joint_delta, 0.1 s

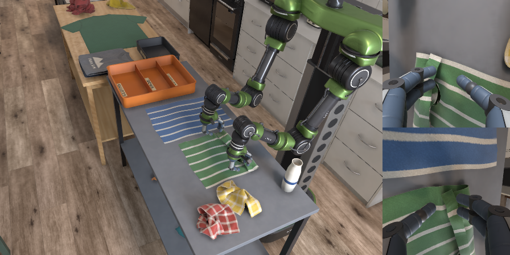R joints -19 18 105 -7 -108 -162, 489 -70 46, -41 0 -91, -91 3 41, 32, tips 0 -25 145, 12 24 147, -12 24 147. L joints -6 14 110 -6 -109 -171, 488 185 46, -41 0 -91, 90 13 -41, 32, tips 0 25 145, 12 -24 147, -12 -24 147. Torso joints 571. Base. Camera 1150 924 1083, -35 -67 -65, -90 42 5

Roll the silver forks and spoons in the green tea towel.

R498504526486511495504t500498500i500502500m500502500 L499502528496514500504t500502500i500498500m500498500 B500500500
